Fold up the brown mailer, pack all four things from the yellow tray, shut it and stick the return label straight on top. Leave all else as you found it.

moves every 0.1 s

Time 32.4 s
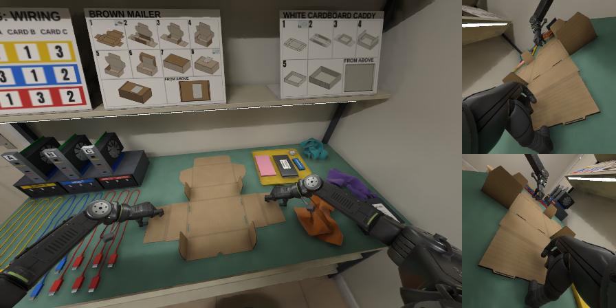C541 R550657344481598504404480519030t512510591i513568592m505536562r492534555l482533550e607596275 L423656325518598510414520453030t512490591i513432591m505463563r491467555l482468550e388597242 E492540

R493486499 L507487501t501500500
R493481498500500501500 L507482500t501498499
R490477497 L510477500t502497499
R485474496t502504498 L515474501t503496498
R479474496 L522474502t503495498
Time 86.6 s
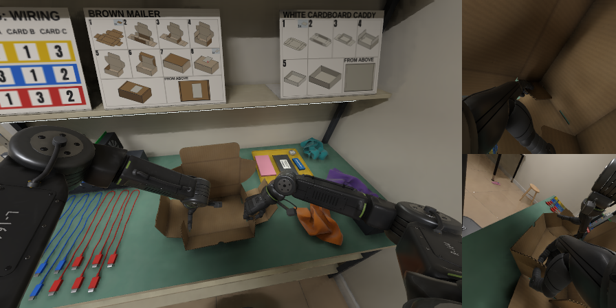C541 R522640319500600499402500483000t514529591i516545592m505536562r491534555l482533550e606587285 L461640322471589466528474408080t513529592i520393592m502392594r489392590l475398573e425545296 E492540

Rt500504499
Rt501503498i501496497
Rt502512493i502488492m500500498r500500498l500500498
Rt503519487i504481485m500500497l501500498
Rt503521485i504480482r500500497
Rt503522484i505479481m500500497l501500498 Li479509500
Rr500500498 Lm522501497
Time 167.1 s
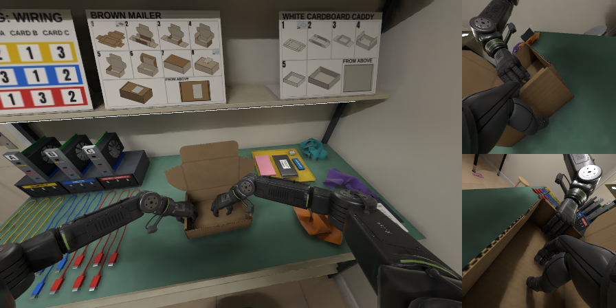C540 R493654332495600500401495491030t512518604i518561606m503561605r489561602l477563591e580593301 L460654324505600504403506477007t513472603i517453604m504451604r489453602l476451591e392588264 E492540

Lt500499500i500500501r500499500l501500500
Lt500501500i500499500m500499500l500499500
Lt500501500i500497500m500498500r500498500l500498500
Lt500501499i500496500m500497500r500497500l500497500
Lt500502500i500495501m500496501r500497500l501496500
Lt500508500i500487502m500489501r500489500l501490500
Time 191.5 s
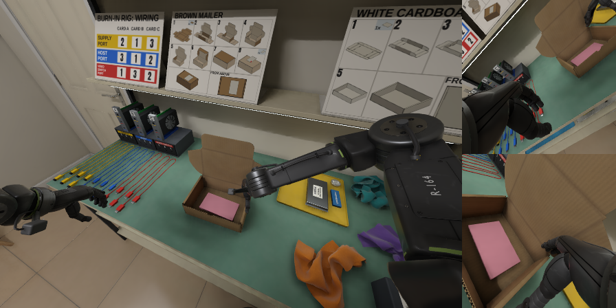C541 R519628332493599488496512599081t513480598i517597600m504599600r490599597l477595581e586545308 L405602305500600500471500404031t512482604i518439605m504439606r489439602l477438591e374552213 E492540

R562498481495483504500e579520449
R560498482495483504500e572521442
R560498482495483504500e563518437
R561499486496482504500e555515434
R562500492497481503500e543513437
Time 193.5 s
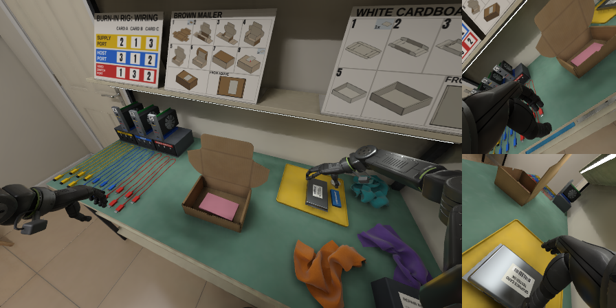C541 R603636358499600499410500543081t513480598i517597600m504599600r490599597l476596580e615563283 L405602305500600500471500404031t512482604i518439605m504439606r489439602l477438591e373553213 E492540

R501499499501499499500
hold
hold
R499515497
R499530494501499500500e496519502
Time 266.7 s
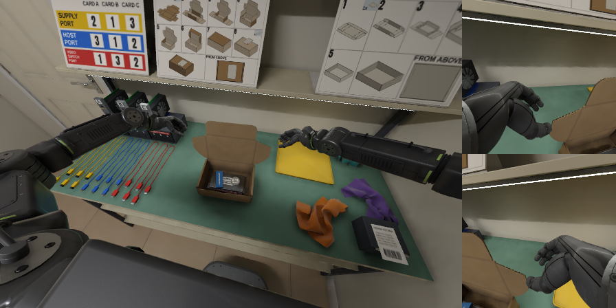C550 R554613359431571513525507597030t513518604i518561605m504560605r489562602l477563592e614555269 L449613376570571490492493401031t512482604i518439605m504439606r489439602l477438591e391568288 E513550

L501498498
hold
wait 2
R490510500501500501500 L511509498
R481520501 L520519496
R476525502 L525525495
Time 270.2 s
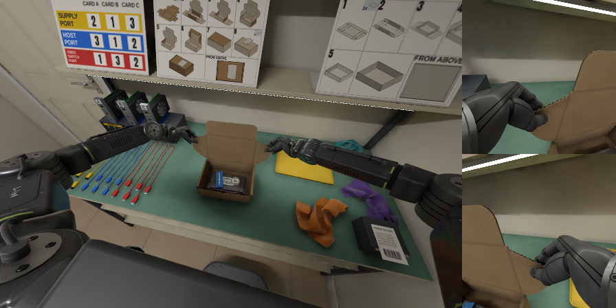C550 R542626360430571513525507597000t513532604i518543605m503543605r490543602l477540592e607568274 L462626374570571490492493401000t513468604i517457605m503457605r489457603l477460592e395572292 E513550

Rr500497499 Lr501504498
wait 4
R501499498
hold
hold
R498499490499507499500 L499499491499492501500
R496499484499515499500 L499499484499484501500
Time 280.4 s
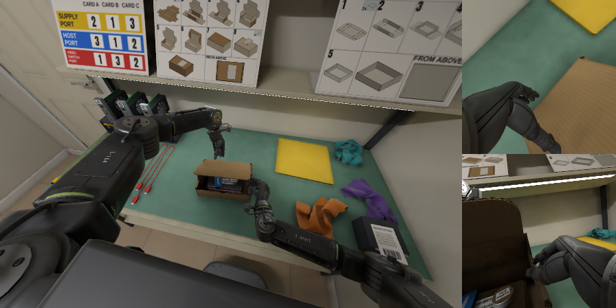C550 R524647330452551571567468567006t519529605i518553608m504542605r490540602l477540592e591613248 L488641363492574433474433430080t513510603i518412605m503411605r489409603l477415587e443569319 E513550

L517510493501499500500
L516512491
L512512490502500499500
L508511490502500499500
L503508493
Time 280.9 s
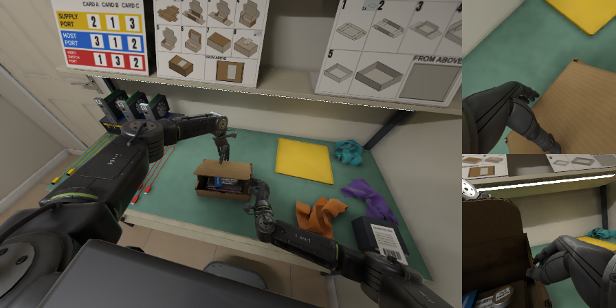C550 R524647330452551571567468567006t519529605i518553608m504542605r490540602l477540592e591613248 L494646360492575434474435429080t513510603i518412605m503411605r489409603l477415587e445572318 E513550

hold
L500501498
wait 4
L499500499
hold
hold
hold
Rt498504499i499494499
Rt501500500i500499500
Rt500499500i500501500m500501500r500501500l500501500
Rt500498500i500502500m500502500r500502500l500502500
Rt499498500i500503500m500503500r500503500l500503500
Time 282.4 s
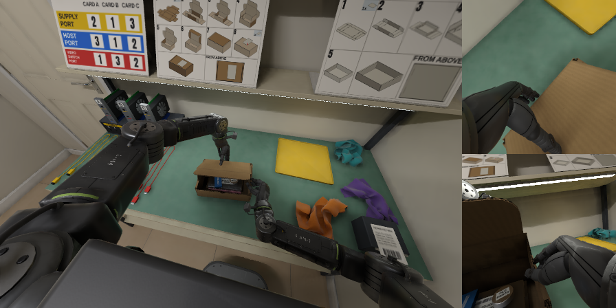C550 R524647330452551571567468568009t520527605i518554608m504543605r490541602l477541592e591613248 L494647360493575434474435429080t513511603i518412605m503411605r489409603l477415587e445572318 E513550

Rt499497500i500506500m500504500r500504500l500504500
Rt496492499i499505497m500511500r500513501l499512500
Rt495489499i500512496m500515500r500516501l500516500
Rt495491499i500511495m500513500r500512500l500514500
Rt497497500i500506499m500508500r500509499l500509500 L500500498
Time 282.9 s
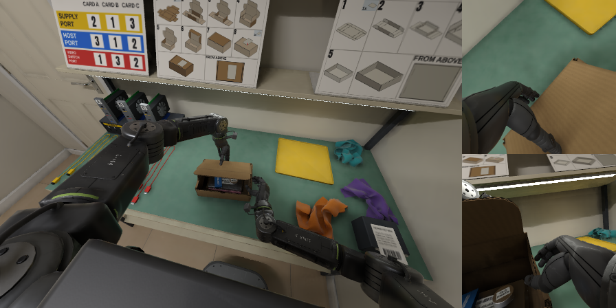C550 R524647330452551571566468568032t515517605i518563605m504558605r490557603l477557592e592613248 L494647360493575434474435429080t513511603i518412605m503411605r489409603l477415587e445572318 E513550

Rt498500500i500499501l500507500 Lt500498501
hold
Ri500497500
hold
R501497495
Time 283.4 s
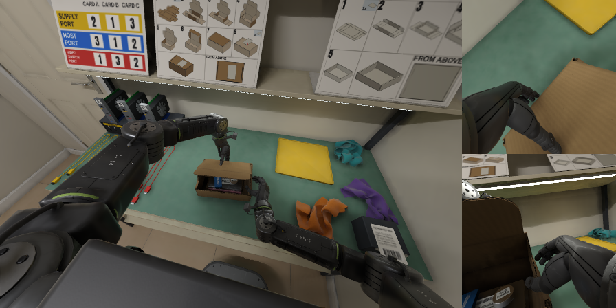C550 R524647330452551571566468568032t513517605i518562605m504561605r490562602l477564592e592613248 L494647360493575434474435429080t513511603i518412605m503411605r489409603l477415587e445572318 E513550

R502492489
R503488483
R503486480 Lt499498501
R503488482
R501492489
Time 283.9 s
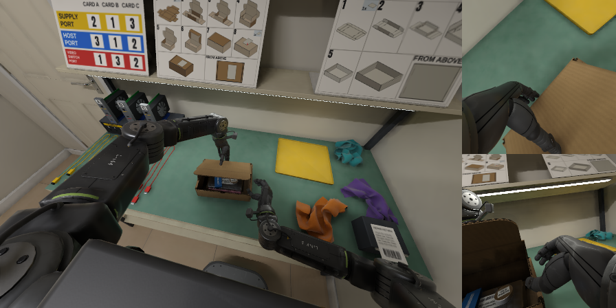C550 R525642324452551571566468568032t513517605i518562605m504561605r490562602l477564592e595612244 L494647360493575434474435429080t512511603i518412605m503411605r489409603l477415587e445572318 E513550

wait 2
R500499499
hold
R502499497 L499500498502500500500t500498501
R511497490501498500500 L499501497507500500500
R521494482501497499500 L499503495513500499500
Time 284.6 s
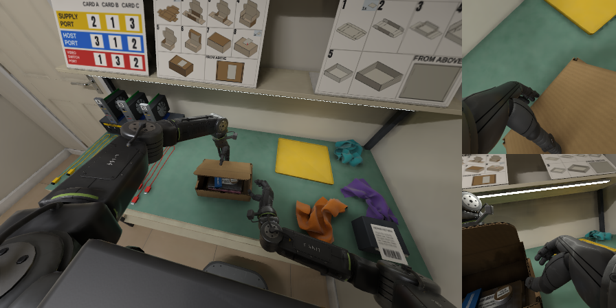C550 R525642323452551571566468568032t513517605i518562605m504561605r490562602l477564592e597611243 L494647360492576435474435428080t513511603i518412605m503411605r489409603l477415587e444572318 E513550

R523493474501496493500 L499504492517500498500
R516493471501497487500 L499504491519500497500t500496501e471490497
R504496473502498482500e507500484 L499505491519500497500
R494498477503499479500e494509484 L499506491519500497500
R487500480503499477500e485516484 L499507492520500497500
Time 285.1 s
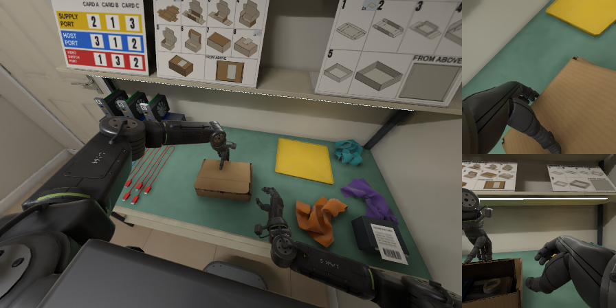C550 R531640313457557570558458570032t513517605i518562605m504561605r490562602l477564592e603609235 L493649358494589454473455415080t513511603i518412605m503411605r489409603l477415587e433568317 E513550

R483500482503500477500e480518485 L499507492520500497500t500497501
R481501483503500477500e477519485 L499507492520500497500
R481502483503500477500e476519484 L500506493519500497500
R480502483503500477500e474519483 L500505494514500497500
R479502484503500477500e472518483 Lt499500500
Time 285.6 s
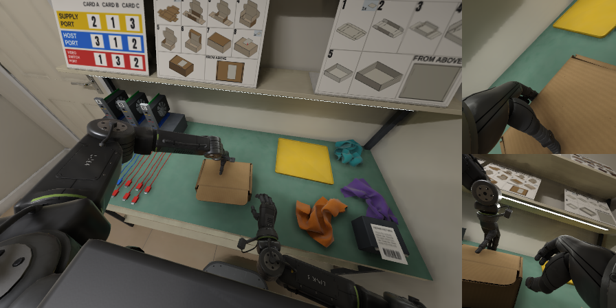C550 R525641306479566573538437568032t513517605i518562605m504561605r490562602l477564592e594617229 L494652357497598482472482406080t513509603i518412605m503411605r489409603l477414587e427569315 E513550

R477503485503500477500e469518483 Lt500502499
R475504486503500477500e466517483 Lt500503499
R468507489504500477500e458518483 Lt500505498
R461510493504501478500e449518482 Lt500505498i500498500
R454514501504500483500e439517483 Lt500503498
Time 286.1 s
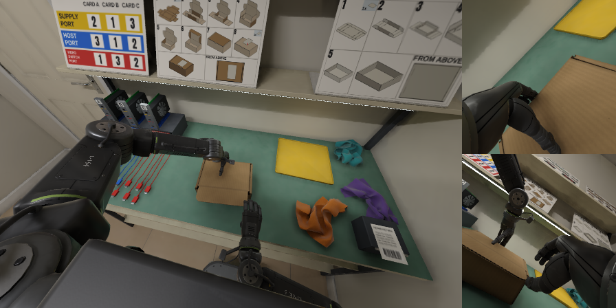C550 R515643301500566576517426565032t513517605i518562605m504561605r490562602l477564592e578624221 L494653356498599484472484405080t512512602i518411604m503411605r489409603l477414587e426569315 E513550

R449517509503500489500e435514492 Lt501501499
R446519516502500494500
R448519519502500497500 Lt501498502
R463513515 Lt500497503i500501501
hold
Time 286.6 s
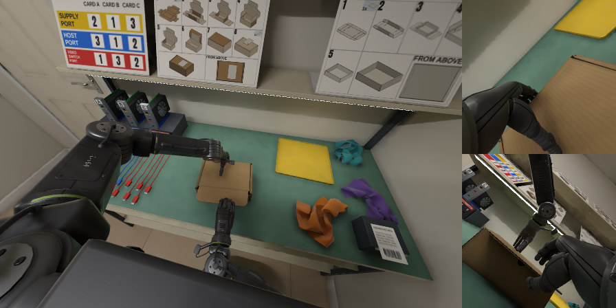C550 R495650306510561578507421561032t513517605i518562605m504561605r490562602l477564592e554628223 L494653356499599484472485405080t513514601i518410604m503411605r489409603l477413586e427570315 E513550

Lt500496502
Lt500495502
Lt500494502
hold
Lt501494502
hold
R500500500 Lt501494502
hold
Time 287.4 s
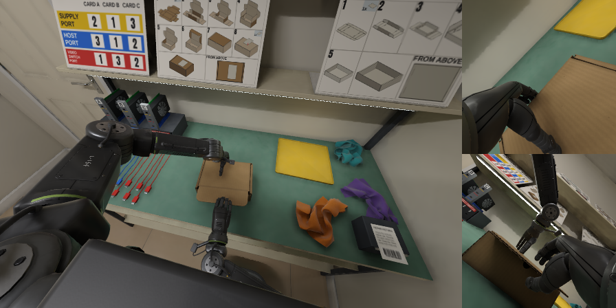C550 R492651308509561578507421561032t513517605i518562605m504561605r490562602l477564592e553628224 L494653356499599484472484405080t512512603i518411604m503411605r489409603l477413586e427569315 E513550

R500500500 Lt501494502
Lt501493502
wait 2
R502508499500500501500 L500500500500500500500
R503516499 L500500500499500500500
R502520500499500501500 L501500500498500500500
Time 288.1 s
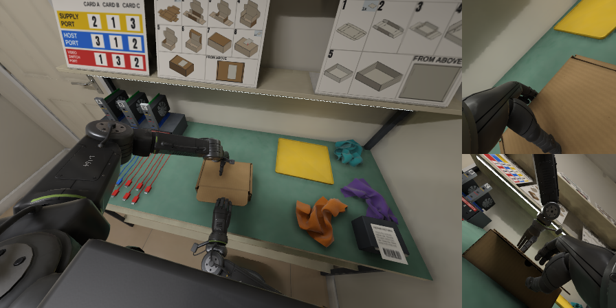C550 R492653308509561578507421561032t513517605i518562605m504561605r490562602l477564592e552628224 L494653357499599483472484405080t513510603i518411604m503411605r489409603l477413586e427569315 E513550

R502518500 L501499500498500501500t500494502
R501516502498500500500 L501498500498500501500t500496501
R502516504497500500500m499499500 L501498499498500500500t500498501
R502515508 L501499500497500500500t500499500
R503514512497500501500 L501499501t500501500
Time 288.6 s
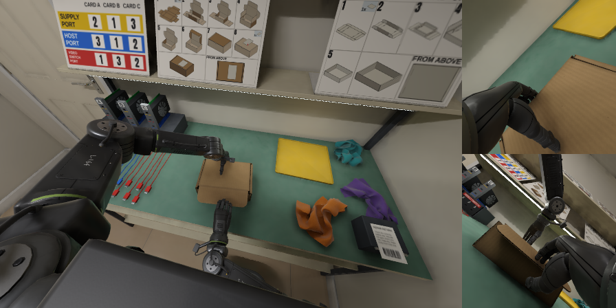C550 R492659309509563578507422562035t513517605i518563605m504565605r490562602l477564592e551628227 L494652357498598480472481406080t513506605i518411604m503411605r489409603l477413586e427569316 E513550

R503511510i500498500m500496500
Rm500496500 L501500500499500500500t500502500
R502504503m500496501
Lt499502499
Rm500495501
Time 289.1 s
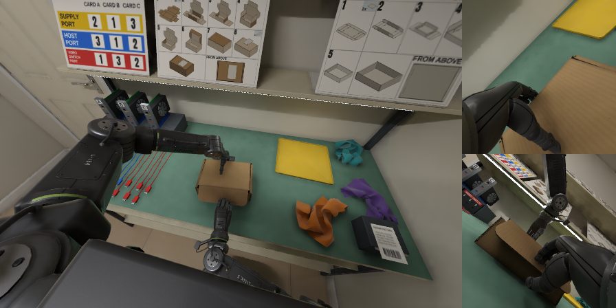C550 R492662311508564577508423563033t513517605i518561605m503563605r490562602l477564592e550628228 L494652357498597478472478407080t513509604i518411604m503411605r489409603l477413586e428569316 E513550

Rm500495500 L500500499t499502499
R502499500501500500500i500501500 L500499500499500501500
R501492498504500500500 L500498501496500501500t500502500
R502487501506500499500m500495499 L501497502493500501500
R502485508508500499500 L501496502491500501500
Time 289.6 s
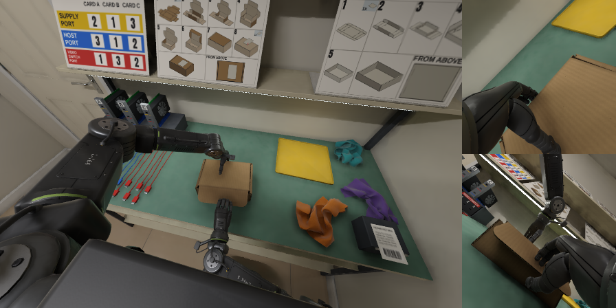C550 R492660311509561579507421560031t513517605i518562605m503558605r490562602l477564592e551628227 L494652357497597474472474407080t512511603i518411604m503411605r489409603l477413586e429568316 E513550

R503484514509500499500 L501496501491500501500t500499500
R502481514511500499500m500502501 L501496501490500501500
R502478509510500499500m500503501 L501496502490500501500
R501474502510500499500m500503501 L501495502490500501500
R500470497509500499500m500503500e502501494 L501495502491500501500
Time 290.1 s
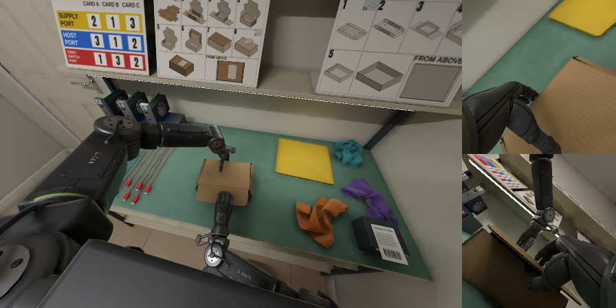C550 R493651315510549586506413549032t513517605i518562605m503560605r490562602l477564592e551628231 L494650358496592460473461412080t512510603i518411604m503411605r489409603l477413586e432568317 E513550

R500467496509500499500e502501492 L501496501491500501500
R501464498509500499500e503501495 L501496501491500501500
R502463502510500499500e504500501 L501496502490500501500
R501464504510500499500 L501497502490500502500
R501466505510500499500 L502497502490500502500
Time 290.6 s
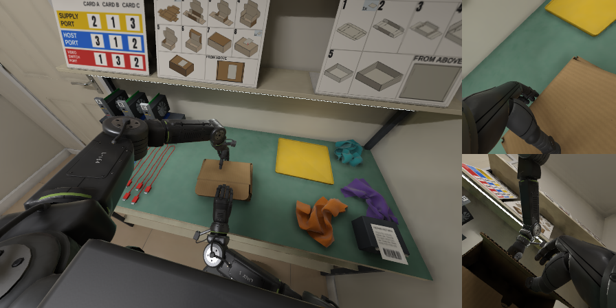C550 R493636316510538592504407538033t513517605i518562605m503562605r490562602l477564592e553628229 L494649358494585448473448419080t512510603i518411604m503411605r489409603l477413586e437569318 E513550

R501477501508500499500 L502496502491500501500
R501493496 L501496502491500501500
R500505493503500500500 L501497501493500501500
R500507494t499501500 L501498500
L501499499498500500500
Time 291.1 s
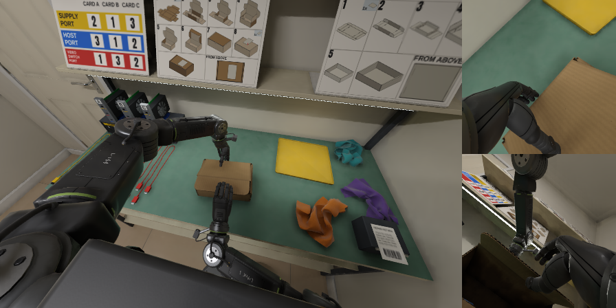C550 R493632315510531595504405531033t513517605i518562605m503562605r490562602l477564592e553628230 L494648359493578438474439425080t512510603i518411604m503411605r489409603l477413586e442570318 E513550

hold
L500499499
hold
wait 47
R500500496
R499501494e497500493
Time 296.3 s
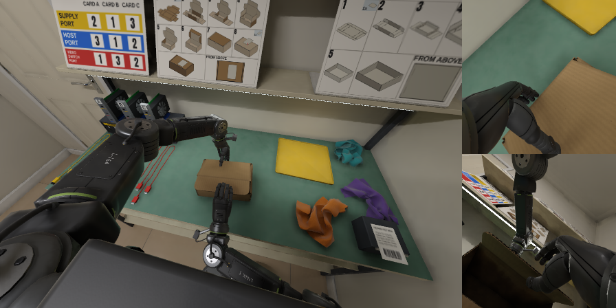C550 R493633315510531595504405531032t512517605i518562605m503562605r490562602l477564592e553628230 L494648359494578438474438426080t512510603i518411604m503411605r489409603l477413586e442571318 E513550

hold
hold
R500500498
hold
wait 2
L501499498
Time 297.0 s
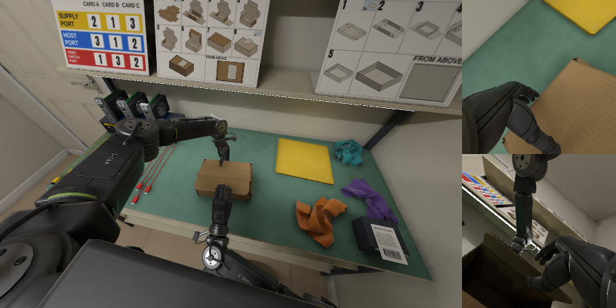C550 R493634314510531595504405531032t512517605i518562605m503562605r490562602l477564592e552628228 L494648359493578438474438426080t512510603i518411604m503411605r489409603l477413586e442571318 E513550

R501499498
L502499499
hold
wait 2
L500499498
hold
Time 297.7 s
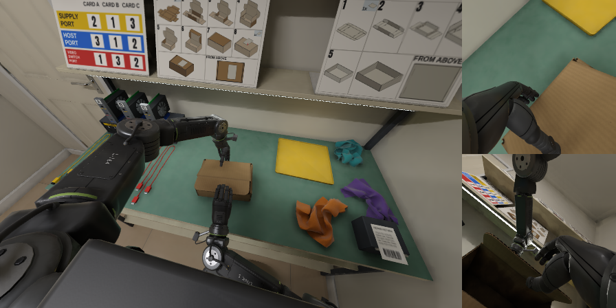C550 R493633314510531595504405531032t512517605i518562605m503562605r490562602l477564592e552628228 L494648359493578438474438426080t512510603i518411604m503411605r489409603l477413586e443571318 E513550

hold
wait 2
Rt500502500i500499500m500498500r500499500l500499500
Rt500505500i500496500m500495500r500496500l500496500
Rt500505500
Rt500505500i500496500m500495500r500496500l500495500
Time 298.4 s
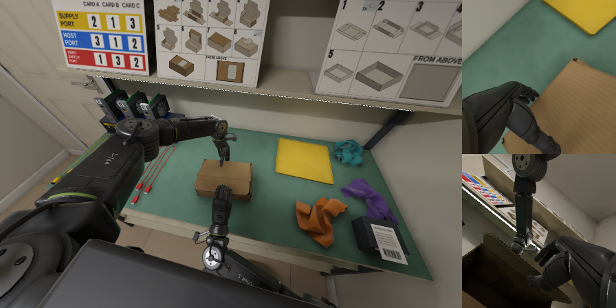C550 R493633314510531595504405531027t512520605i518560605m503559605r490559602l477562592e552628228 L494648359494578438474438426080t512510603i518411604m503411605r489409603l477413586e442571318 E513550

Rt500505500i500496500m500495500r500496500l500495500
Rt500504500i500496500m500495500r500496500l500495500
Rt500504500i500496500m500495500r500496500l500494500
Rt500505500i500495500m500495500r500496500l500495500
Rt500505500i500495500m500495500r500496500l500494500
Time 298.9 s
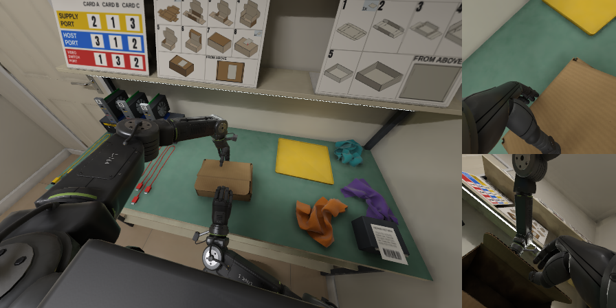C550 R493633314510531595504405531013t513527605i517554605m503551605r490553602l477554592e552628228 L494648359494578438474438426080t512510603i518411604m503411605r489409603l477413586e442571318 E513550

Rt500505500i500495500m500495500r500496500l500494500
Rt500505500i500495500m500495500r500496500l500494500
Rt500505500i500495500m500495500r500496500l500494500
Ri500495500m500496500r500496500
Rt500501499i500495500m500500499r500496500
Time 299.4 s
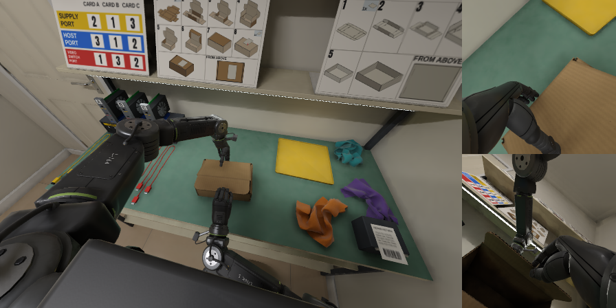C550 R493633314510531595504405531001t513532605i518546606m503545606r490547602l477544592e552628228 L494648359494578438474438426080t512510603i518411604m503411605r489409603l477413586e443571319 E513550

Rt501508497i500498499m500497498r500493500l500497500
Rt501515494i500495497m500496497
Rt502519492i499493496m500494497r500498499
Rm501495498r500497498
R500499498500500500500t502518493i499494497r501496498
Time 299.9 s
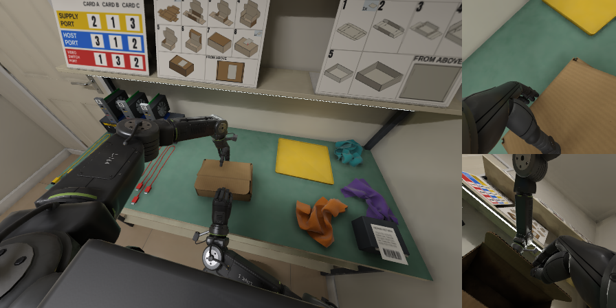C550 R493633314510531595504405531000t513533604i517544605m503544605r489544602l477541592e552628228 L494648359494578438474438426080t512510603i518411604m503411605r489409603l477413586e443571318 E513550

Rr501497499
hold
R500499498500500500500
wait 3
R501500499
hold
hold
R501505501502500500500i500494498r500496498
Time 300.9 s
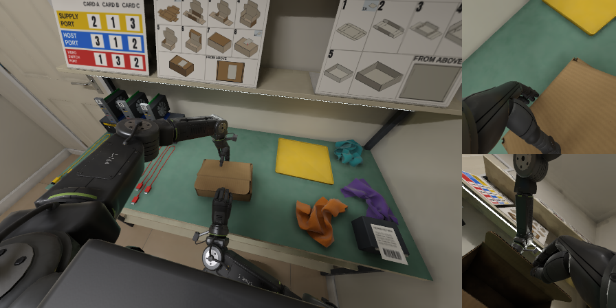C550 R493633314511531594503405531000t513534604i517545605m504545606r490544603l477541592e552628228 L494648359494578438474438426080t512510603i518411604m503411605r489409603l477413586e442571319 E513550

R501510504504500500500e494500504
R502513506505500500500e491499505
R502515508504500500500e489499505
R502515509
R502515510 Lm500501500
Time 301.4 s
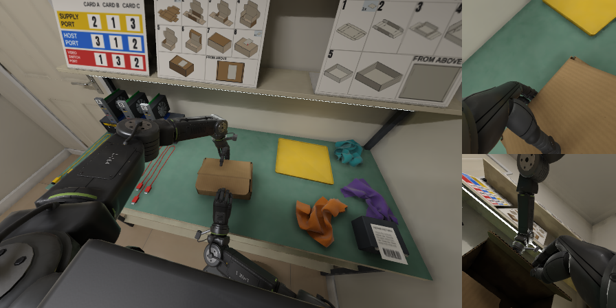C550 R493639316511525596502403525000t513533605i517544605m504545605r489543602l477541592e549628230 L494648360494578438474439425080t512510603i518407603m503408605r489409603l477413586e443571319 E513550

R502514512498500501500
R503513513495500501500e498499511 Li500505502
R503513515493500501500e500499512 Li500507503m500505501r500501500
R503512516492500501500i500497499r501498499e501498513 Li501509504m501507502
R503512517492500502500e501498513 Li501511504m501508502r501503500
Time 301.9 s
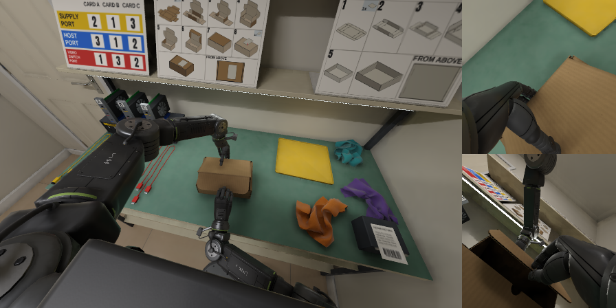C550 R493643320511530595503405530005t513527606i517543604m504546605r490542601l477541592e548627234 L494647360494579439474439425080t512510603i517405602m503406604r489408602l477413586e443570319 E513550

R503510516492500502500t502524491i500495498e501498513 Li501512504m501509502
R502507512493500501500t501520494i500498499m500496499r500502501e501498510 Li501513505m501510502
Rt501507498i500500499l500502500e501498506 Li501508503m501505501r500502500l499500500
Rt501507498l500500499 Lt500494502i500506502r500504500l500502501
R501499500t501509497i500498499 Li500504501m500501500
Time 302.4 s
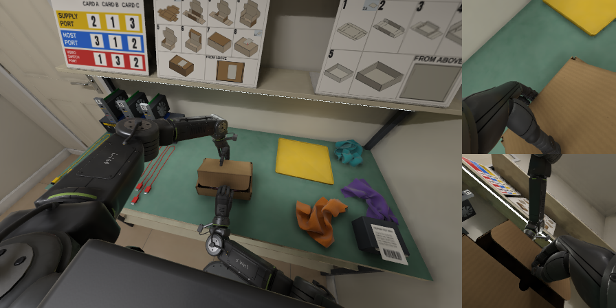C550 R494647323511538592504407538000t512536604i518544604m504543604r490543602l477542592e549626236 L494648359494578438474439425080t512509603i518411604m504411605r490414602l477416588e442570318 E513550

Rt502510496i500496499m500498500l500499500
Rt502511496
R501499501t502512495i499495499r500499500 L501500497501501500500
R501500502499500500500t502513494i499495498m500498499 L500501497504501500500
R501501503t502515494m500497499 L500501497507500500500t500499500i500502501
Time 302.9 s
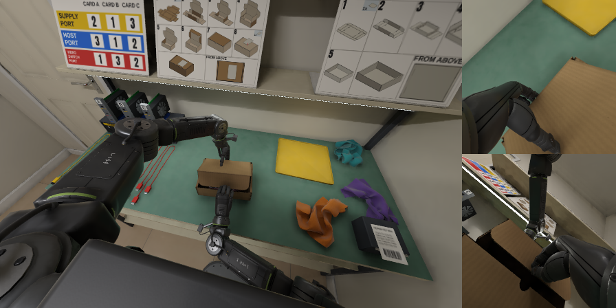C550 R494647324511538592504408538000t512536604i517543604m504542604r490542602l477541592e549626236 L494648360493580440474441424080t512508604i517412604m503412605r490415602l477417588e442570318 E513550

R502501503498500501500i500495498 L500502497509500499500t501500500i500501500m500499500e489494500
R502501503498500501500 L500503496510500499500t500501500
R502501503498500500500t502515493r500499500 L500504496510500499500t500495502i500504501m500504500r500504500l500501501
R501501504498500500500 L500505495510500499500t500495502r500506500l500503501
R501500504498500500500i499496498 L499506494510500499500t501495502
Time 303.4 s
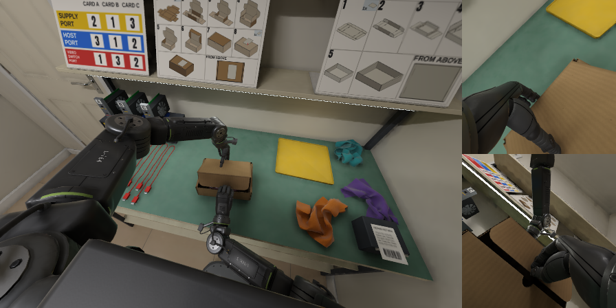C550 R494649325510542590504409541000t512534605i518541604m504540604r490541602l477541592e549626236 L494648360494587451473451417080t512512603i517417606m504415605r490419602l477419589e438567318 E513550

R501500504498500500500t502517493e502499506 L499507493511500498500i500499500m500501500
R501499504498500500500r500499500 L499507492511500498500
L499508492510500499500
R501497503 L499508493507500499500t500496501i501494498m500495500r499490500l499492496
hold
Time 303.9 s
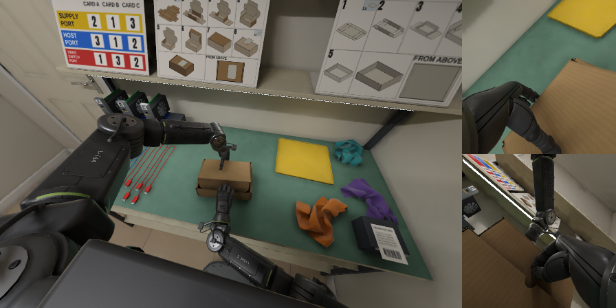C550 R494649326510544589505410543000t512535604i517542603m504540604r490540602l477541592e549626238 L494649359495591459473459413080t512512603i517415606m504414605r490418602l477418589e434567318 E513550

Rl500503500 Lt501497502l500494497
Li500497499r500497500
Rl500502500 Lt502497501
R501498499 Li500498499
R500494491499500501500 L500502497504500500500
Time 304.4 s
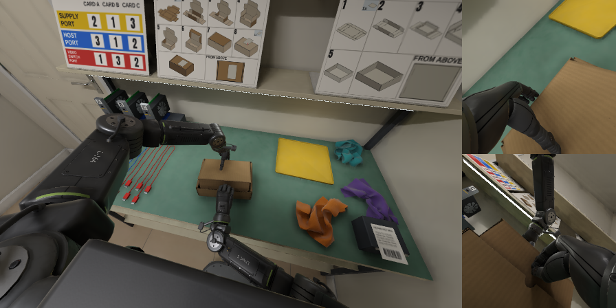C550 R494649326510544589504410544000t512536604i517542603m504541604r490540602l477544592e549626238 L494650359496592461473461412080t512511603i518411604m503410605r489410602l477412586e433567318 E513550

R500490482497500501500 L500503496506500499500
R503486476496500501500i500495498 L500503496508500499500t501497501
R509485474495500500500 L500503496509500499500
R517485478494500501500 L500503496509500499500
R523485484493500501500 L500503496509500499500t501496501
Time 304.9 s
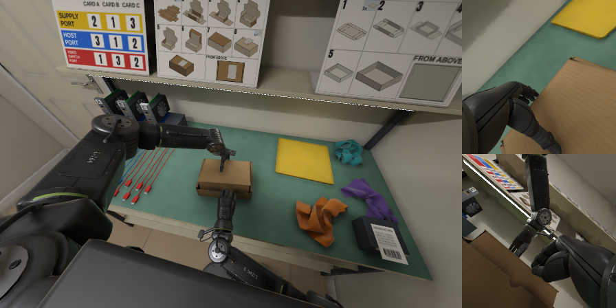C550 R497644317509551586505414550000t512537604i518543604m504541604r490540602l477544592e555628230 L494651359497596471472471408080t513511603i518411604m503410605r489410602l477412586e431567317 E513550

R527485487493500501500 L500504496509500499500t502497501e496499499
R529485488493500501500 L500504496509499499500e495501498
R530485488493500501500 L500504497509500499500t502498501e496502498
R529485488493500501500 L500503497509500499500t502499500
R529485488493501500500 L500503497509500499500t502501499
